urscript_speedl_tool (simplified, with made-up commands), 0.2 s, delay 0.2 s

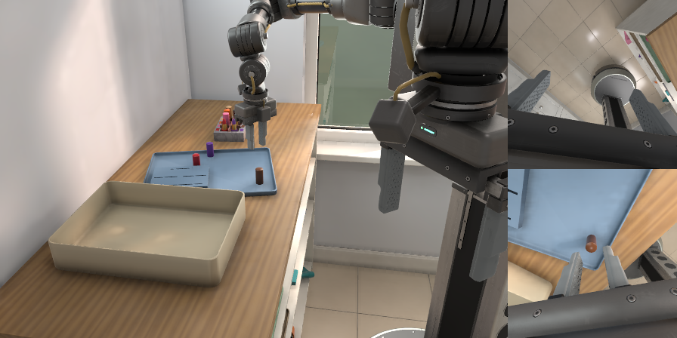R -8 535 1197, 0 100 0, 78 0 62, 30. L 161 260 369, 0 100 0, -43 0 90, 110. Base. Camera 1519, -1 46 89, 100 3 0

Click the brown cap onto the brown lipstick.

right: speedl(in_tool([-0.004, -0.001, 0.022, 0.00, 0.00, 0.00]), a=5)
right: rq_move(186)
left: speedl(in_tool([0.000, 0.000, 0.000, 0.00, 0.00, 0.00]), a=5)
left: rq_move(0)
set_base([0.000, 0.000, 0.00])
